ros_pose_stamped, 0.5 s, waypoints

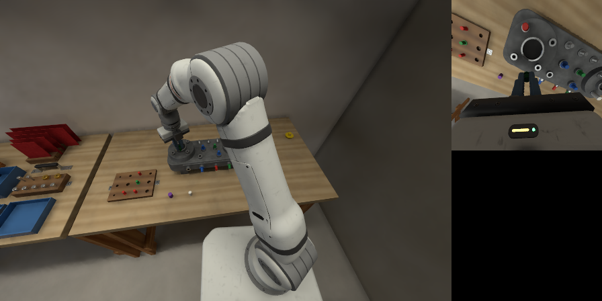R 488 328 195, 0 0 -100, 58 -82 0, 10. Base. Head -3 49. Camera 1 146 725, 65 -3 -76, -5 -100 0
pose: {position: {x: 0.4885, y: 0.3281, z: 0.1948}, orientation: {x: 0.953, y: 0.304, z: 0.000, w: 0.000}}
gripper: {position: 0.0100}
base: {forward: 0.0000, left: 0.0000, turn_left: 0.000}
head: {pan: -0.051, tilt: 0.862}

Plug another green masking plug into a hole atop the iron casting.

pose: {position: {x: 0.4962, y: 0.2482, z: 0.1646}, orientation: {x: 0.954, y: 0.300, z: -0.006, w: 0.003}}
gripper: {position: 0.0005}
base: {forward: 0.0001, left: 0.0000, turn_left: 0.000}
